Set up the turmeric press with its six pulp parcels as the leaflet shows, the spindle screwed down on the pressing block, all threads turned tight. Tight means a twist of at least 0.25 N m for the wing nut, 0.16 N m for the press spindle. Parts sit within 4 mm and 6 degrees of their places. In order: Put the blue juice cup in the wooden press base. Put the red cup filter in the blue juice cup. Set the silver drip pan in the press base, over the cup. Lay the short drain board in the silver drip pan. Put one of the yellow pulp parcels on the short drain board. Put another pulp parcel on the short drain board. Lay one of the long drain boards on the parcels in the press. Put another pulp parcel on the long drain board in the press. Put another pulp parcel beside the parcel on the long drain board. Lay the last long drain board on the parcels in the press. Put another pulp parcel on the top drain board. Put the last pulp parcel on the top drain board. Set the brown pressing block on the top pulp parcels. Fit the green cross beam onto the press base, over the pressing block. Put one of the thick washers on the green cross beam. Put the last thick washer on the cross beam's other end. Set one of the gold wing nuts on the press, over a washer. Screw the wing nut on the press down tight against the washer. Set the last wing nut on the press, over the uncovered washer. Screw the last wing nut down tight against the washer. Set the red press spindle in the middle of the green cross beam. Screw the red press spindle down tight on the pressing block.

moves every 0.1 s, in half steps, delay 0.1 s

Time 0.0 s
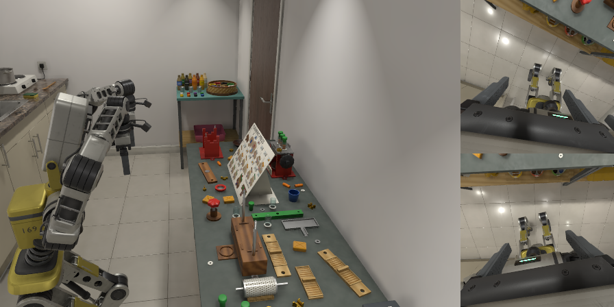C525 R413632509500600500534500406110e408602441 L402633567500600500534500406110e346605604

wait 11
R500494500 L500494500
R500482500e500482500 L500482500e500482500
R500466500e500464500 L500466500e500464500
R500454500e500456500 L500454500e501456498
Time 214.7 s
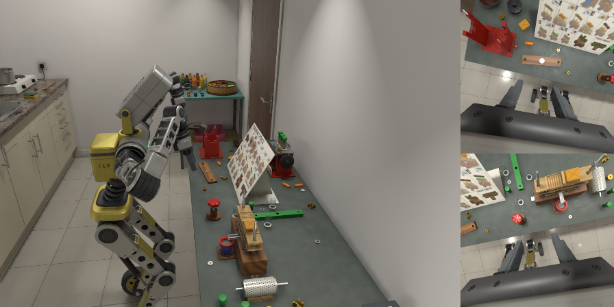C525 R470643531529596505516500401057e438627468 L448643664529596505516500401057e400629714

hold
hold
hold
L513510508500496502517
L529522521499490504500
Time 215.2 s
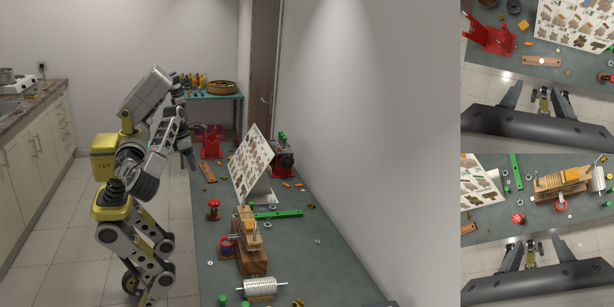C525 R470643531529596505516500401057e438627469 L449644665528596505517500402062e400629714

L547536532499484506500
L558546540499478506500
L566552543497476506500
L570554546497476508500
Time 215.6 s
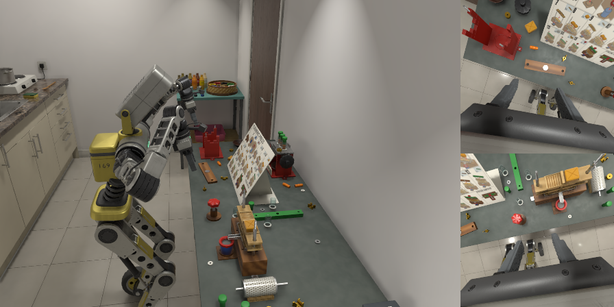C525 R470643531529596505516500401057e438627468 L460652672523597507530500405074e402632715

L570554546497476508500
L570554546497476506500
L572554546497476506500e530502493
L572554546497474508500
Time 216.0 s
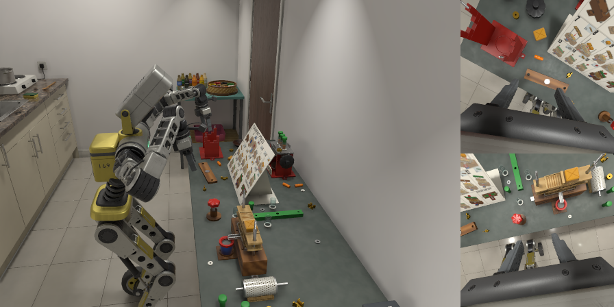C525 R470643531529596505516500401057e438627468 L477666684515599508549500413074e409635713

L572552546497474506500
L570554544497476506500
L570552544495476505500
L572554544495474505500
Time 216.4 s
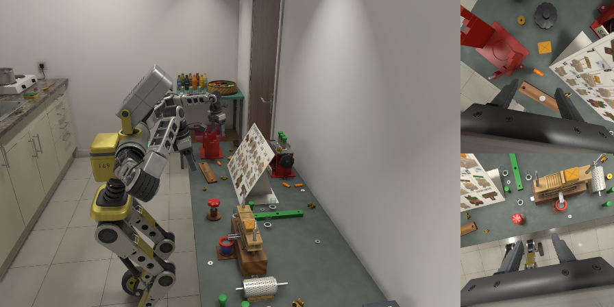C525 R470643531529596505516500401057e438627468 L492678694508599507565500424074e420637710

L570556542495474505500
L567560539493474503500
L557570534493474503500
L544578525493474505500
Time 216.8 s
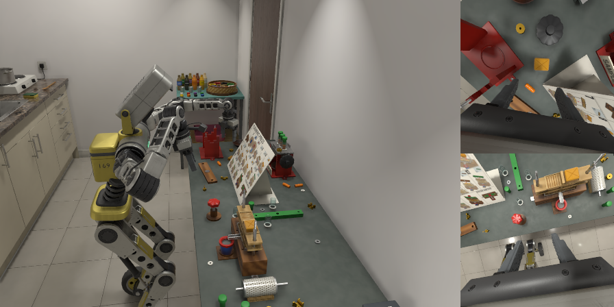C525 R470643531529596505516500401057e438627468 L506692703502600503579500439074e433641703

L524578514495478503500
L510570504496484501500
L502550498498492500500
L500530498
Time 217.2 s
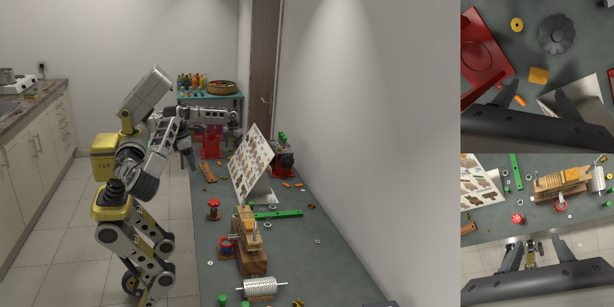C525 R470643531529596505516500401057e438627468 L509706705499600500586500449074e437647699

L500514500
L500504500
hold
hold
hold
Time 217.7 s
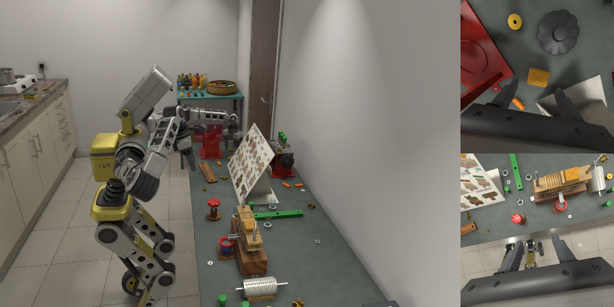C525 R470643531529596505516500401057e438627468 L509709704500600500586500449074e437648700

L502520500
L506540501
L506550501
L504548499
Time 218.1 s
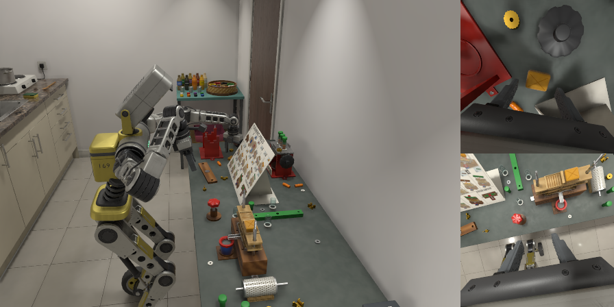C525 R470643531529596505516500401057e438627468 L510716704500600500586500449074e439652698

L500540500
L500528500
L500514500
hold
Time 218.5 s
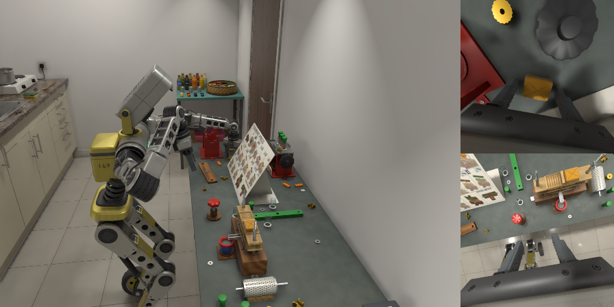C525 R470643531529596505516500401057e438627468 L510722704500600500586500449074e439655697

hold
L500500500500500500497
L500500500500500500496
L500500500500500500497
hold
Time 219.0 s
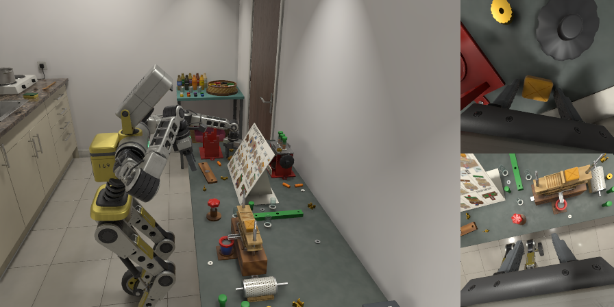C525 R470643531529596505516500401057e438627468 L510722704500600500586500449070e439655697

L500500500500500500497
hold
L500500500500500500497
hold
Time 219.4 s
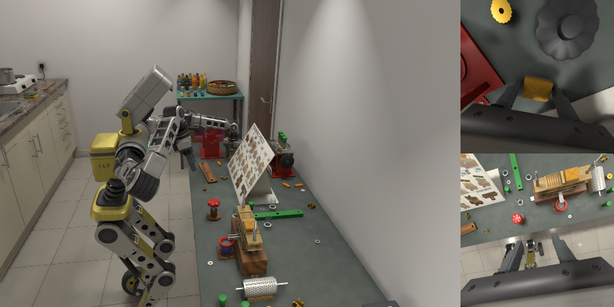C525 R470643531529596505516500401057e438627468 L510722704500600500586500449065e439655697

L500500500500500500497
hold
L500500498500500500497
hold
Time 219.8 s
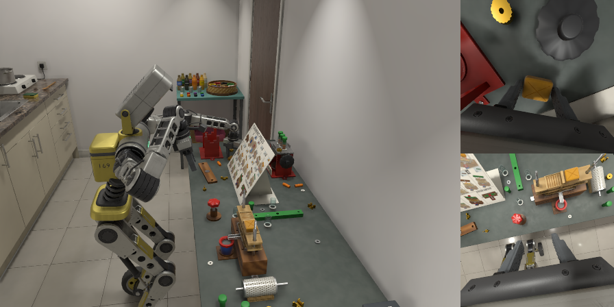C525 R470643531529596505516500401057e438627468 L510722704500600500586500449059e439655697

L500500500500500500497
hold
L500500500500500500497
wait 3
L500478500
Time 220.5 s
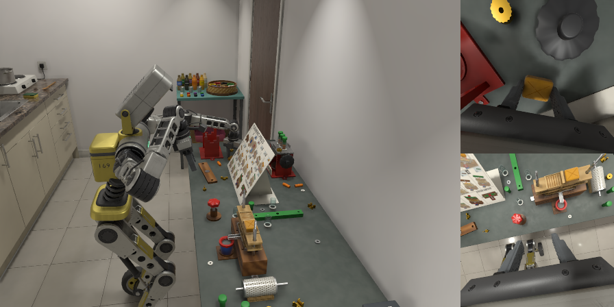C525 R470643531529596505516500401057e438627468 L510722704500600500586500449053e439655697

L500454500
L500428500500502500500
L500410500500506500500
L498400489500508500500
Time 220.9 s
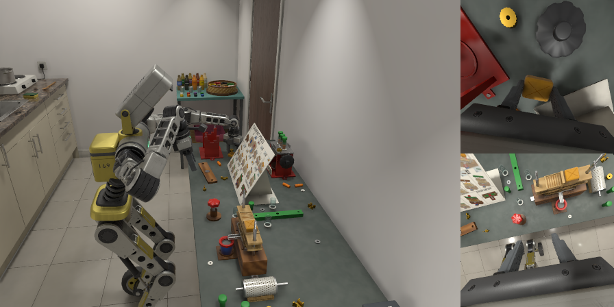C525 R470643531529596505516500401057e438627468 L510713704500600500585500448053e438651698

L494406473500508500500
L491430444500508500500e491460505
L487456417500510500500e495472503
L483482402500510502500
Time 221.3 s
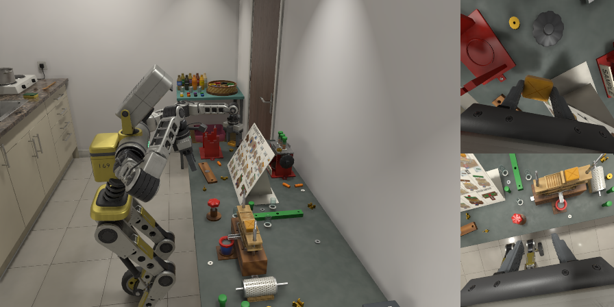C525 R470643531529596505516500401057e438627469 L509694698501600500582500443053e437641700

L484498398498508502500
L484506396498506500500
L484508396500506500500
L484508396500508500500
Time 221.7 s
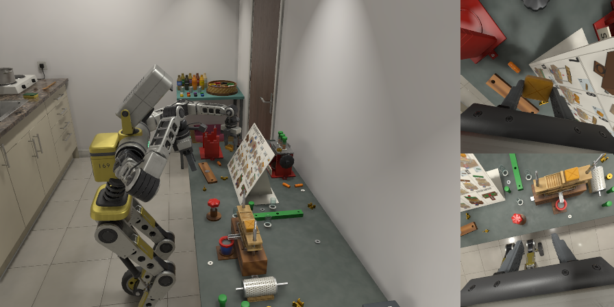C525 R470643531529596505516500401057e438627468 L505692672500600500578500437053e438640698

L484508396498508500500
L482508396498508500500
L482506398500508502500e532494465
L484506398500508502500e533492461
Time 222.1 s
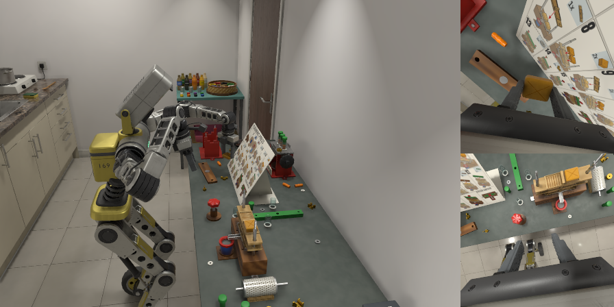C525 R470643531529596505516500401057e438627468 L501694649500600500574500433053e445640692

L486508396500506500500
L484508396500508500500
L484508398498508500500
L484508398498508500500
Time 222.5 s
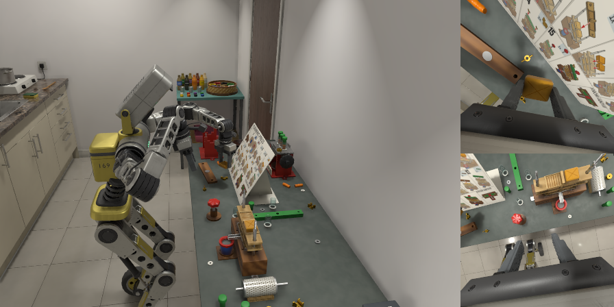C525 R470643531529596505516500401057e438627468 L498695629500600501570501429053e451640683

L484514398500508500500
L485526404500508500500
L487542417500508500500
L492558450500508500500
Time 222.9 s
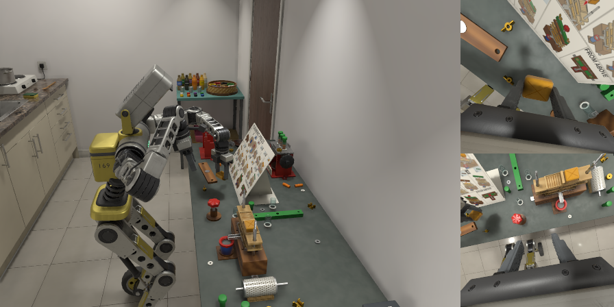C525 R470643531529596505516500401057e438627468 L495699607500600500566500425053e458642669

L497566481498506500500
L500554498
L500534502
L500516500
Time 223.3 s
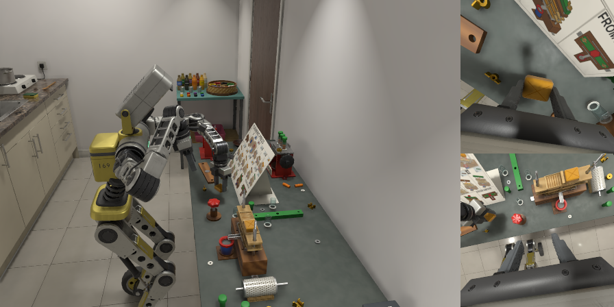C525 R470643532529596505516500401057e438627468 L493713600500600500563500422053e460649664

hold
hold
hold
hold
L498510502
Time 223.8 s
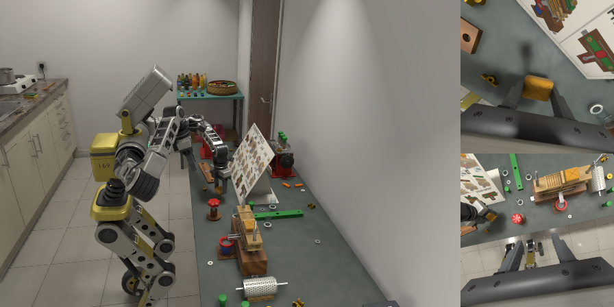C525 R470643531529596505516500401057e438627468 L493714600500600500563500422053e460649664

L498522502500502500500
L500526500
L500520498
L500518500
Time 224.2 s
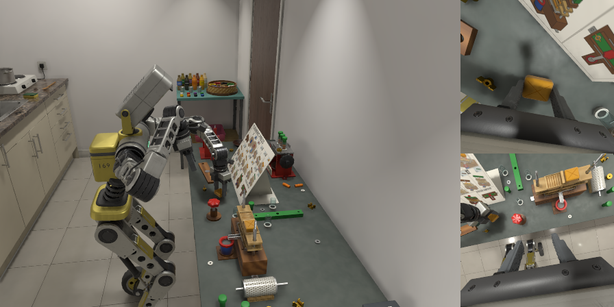C525 R470643531529596505516500401057e438627468 L493719600500600500562500421053e460652664

L500518500
L500516500
L500512500
L500506500
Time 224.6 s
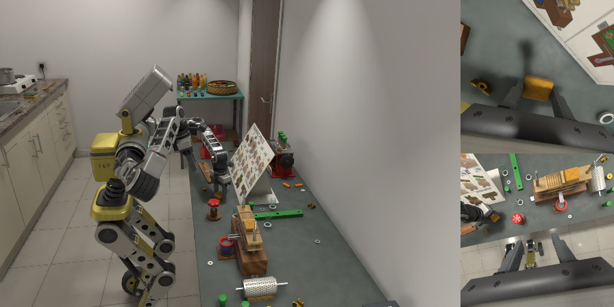C525 R470643531529596505516500401057e438627468 L493722600500600500562500422053e460654663

L500502500
hold
hold
L500500500500500500514
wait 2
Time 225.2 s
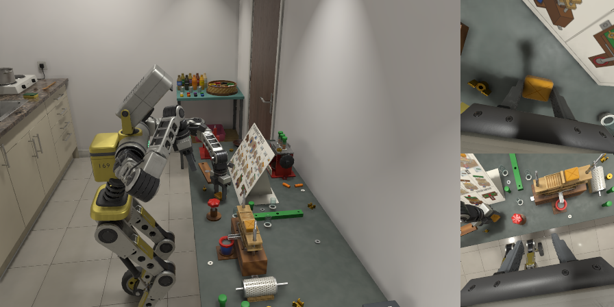C525 R470643531529596505516500401057e438627468 L493722600500600500562500422067e460654663

hold
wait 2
R500500500500500500509 L500480500
L500456500
L500430500502504498500
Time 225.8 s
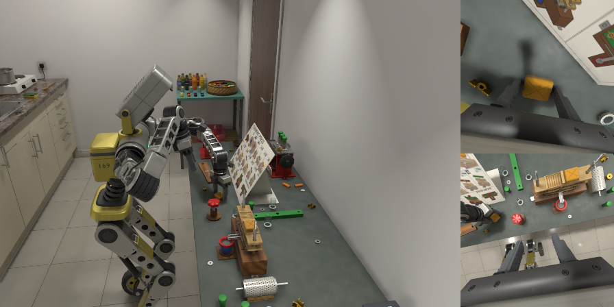C525 R470643531529596505516500401062e438627468 L493721600500600500562500421067e460653663

R502502502 L499412504505508497500
R506514515500506502500 L489408516505512495500
R511528532499514504500 L476412535505514493500e484440536
R520542554499522506500 L467420551505514493500
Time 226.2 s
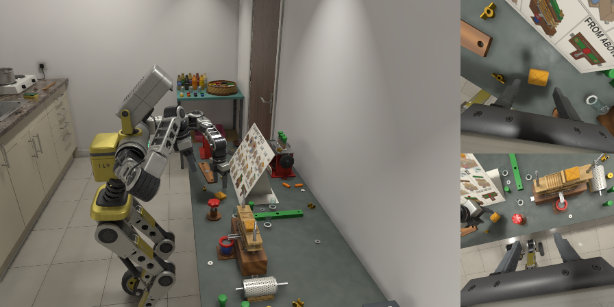C525 R470645533528596504514500401066e439626469 L492703601503600502557500418067e460643666

R523556571501530508500 L460430560503514494500
R526562577501532508500 L455438566503514494500
R528564579501532508500 L452442569505512495500
R528564579503534509500e563480573 L450442569505512495500
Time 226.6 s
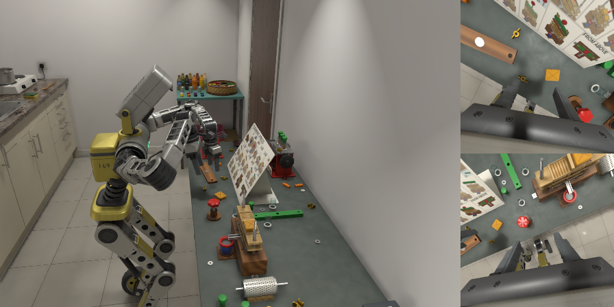C525 R475656547523597498493500400066e451621479 L484686614509599504548499412067e452633679

R530564580503534509500 L453442567503514494500
R527564581503532509500 L452442569503514494500
R527564581505532509500 L452444569505512495500
R529562582505534509500 L452444569505512493500
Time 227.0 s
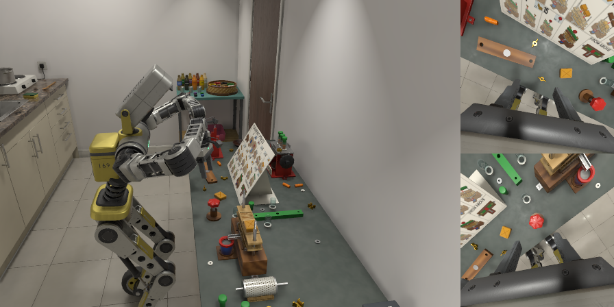C525 R481671565515599494468499405066e465619496 L473673630515599506539499408067e440628694

R530564580505534507500 L451442567503514492500
R529564582507534507500e534520578 L450442569503514494500
R529564582507534507500 L452442569503514494500
R528566579507534507500 L455442568503512494500
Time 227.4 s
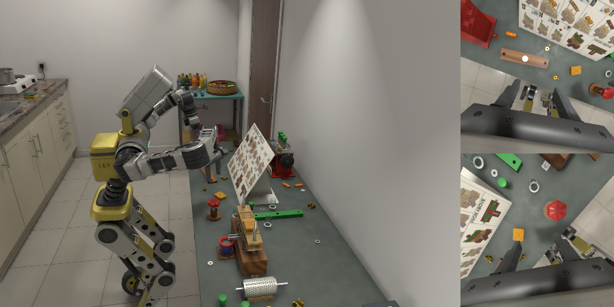C525 R488685583507600495445499417066e475623514 L462660645522597506529500404067e424627705

R526568575507532505500 L455442566503512494500
R521570556507530505500 L458448560501512494500e429510525
R513566534508524503500 L465456551501510496500e440508519
R506552513506514501500 L476470535500506498500
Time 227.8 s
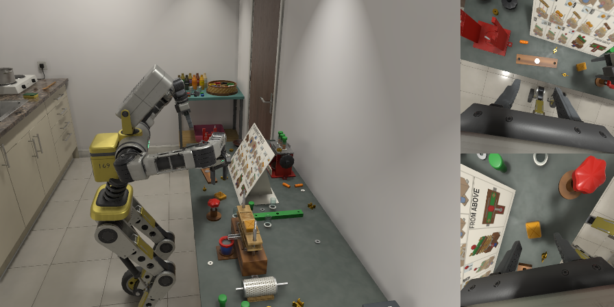C525 R493702599500600498424499435066e480634531 L451647661528596505519500402067e404629714

R504534503 L485482520500504498500
R502516500 L492492509
R500504500500500500500
hold
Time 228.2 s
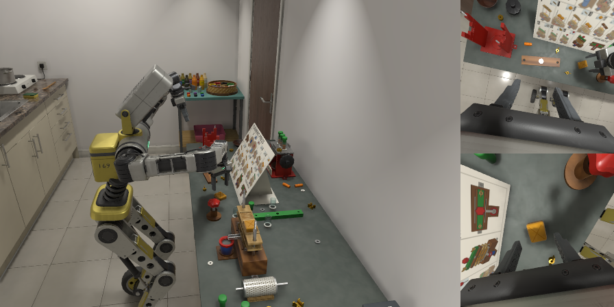C525 R493709600500600500422500438066e480637531 L448643664529595504516499401067e401630714

L502500500
hold
L500500500
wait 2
R500520500
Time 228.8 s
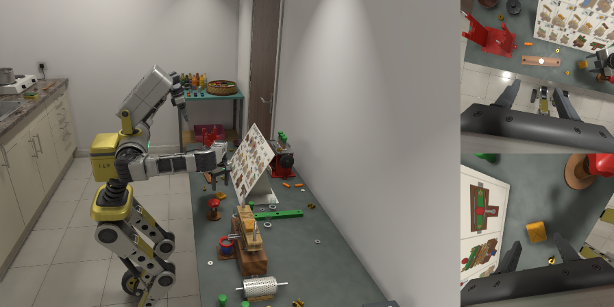C525 R493709600500600500422500438066e480637531 L448643665529596504516500401067e401630714

R502540498500502500500
R500550498
R500548500
R500540500
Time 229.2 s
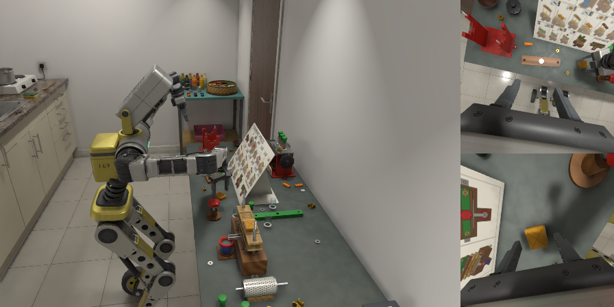C525 R493718600500600500421500438066e481642532 L448643665529596504516500401067e401630714

R500528500
R500514500
hold
hold
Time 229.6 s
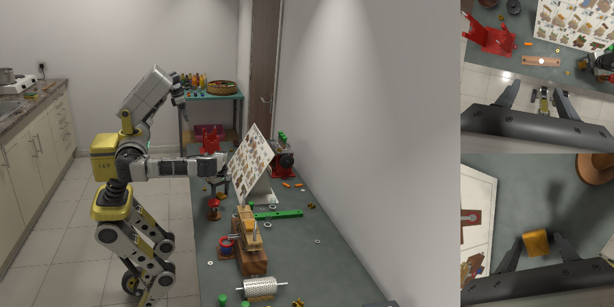C525 R493722600500600500421500438066e481644533 L448643665529596504516500401067e401630714

R500500500500500500497
R500500500500500500496
R500500500500500500497
hold
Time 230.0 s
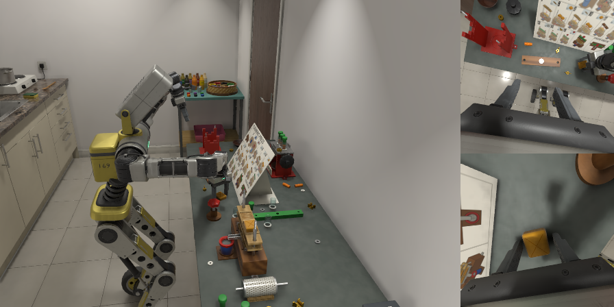C525 R493722600500600500421500438060e481644533 L448643665529596504516500401067e401630714

R500500500500500500497
hold
R500500500500500500497
hold
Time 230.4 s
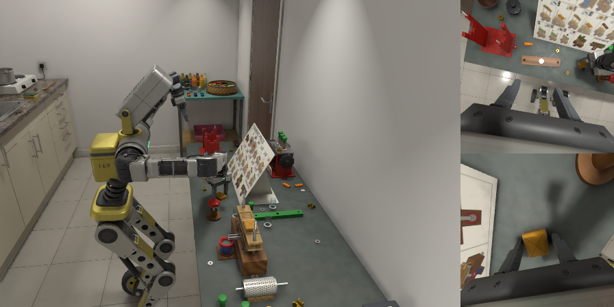C525 R493722600500600500421500438054e481644533 L448643665529596504516500401067e401630714

R500500500500500500497
hold
R500500500500500500497
hold
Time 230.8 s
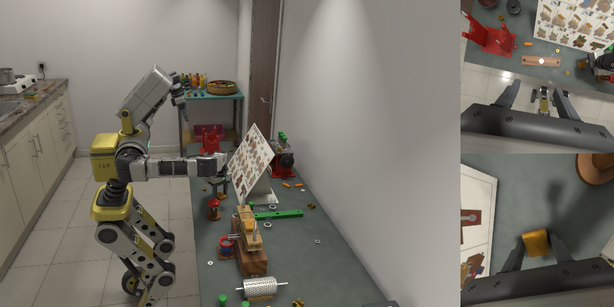C525 R493722600500600500421500438048e481644533 L448643665529596504516500401067e401630714

R500500500500500500497
hold
R500500500500500500497
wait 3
R500478500
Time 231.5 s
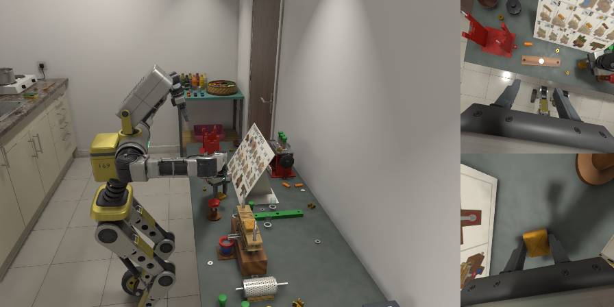C525 R493722600500600500421500438044e481644533 L448643665529596504516500401067e401630714

R500452500
R502426498500504500500
R500406500500508500500
R500396500500510500500e491442492
